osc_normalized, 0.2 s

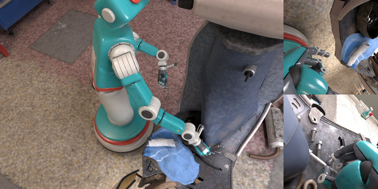R 350 -417 325, 20 3 -98, 37 -93 5, 0, tips 12 24 72, 13 35 73, 4 29 45, -7 27 40, -14 27 36. L 267 -77 450, -38 -92 10, -2 12 99, 47, tips 10 7 80, 10 -70 80, 4 -29 49, -7 -26 44, -15 -26 40. Camera 71 -689 1342, 7 56 -83, 96 -28 -11

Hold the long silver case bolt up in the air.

[0.000, 0.000, 0.000, 0.000, 0.000, 0.000, 1.00, 0.000, 0.000, 0.000, 0.000, 0.000, 0.000, 0.000, 0.000, 0.000, 0.000, 0.000, 0.000, 0.000, 0.000, 0.000, -0.047, -0.020, 0.100, -0.027, 0.088, -0.241, -0.47, 0.000, 0.000, 0.000, 0.000, 0.000, 0.000, 0.000, 0.000, 0.000, 0.000, 0.000, 0.000, 0.000, 0.000, 0.000]
